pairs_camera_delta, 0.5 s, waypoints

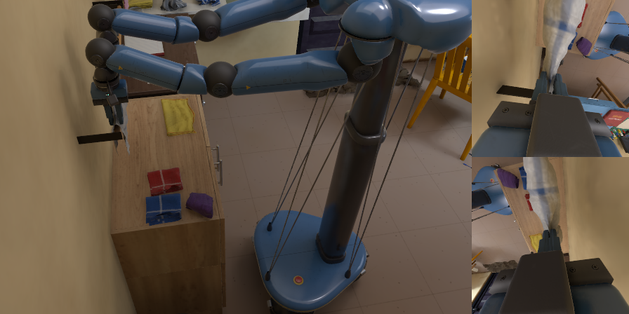R -382 -237 1400, -1 71 71, -98 12 -13, 2. L -353 -112 1292, -1 71 71, 98 -12 13, 17. Base. Camera 2124, 1 -71 -71

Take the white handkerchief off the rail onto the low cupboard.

R: position x=+0 y=+0 z=+0 grip=+3 | L: position x=+1 y=-2 z=-1 rotation rx=-0.1 ry=+0.0 rz=+0.1 grip=-8 | base forward=+0 left=+0 turn_left=+0.0
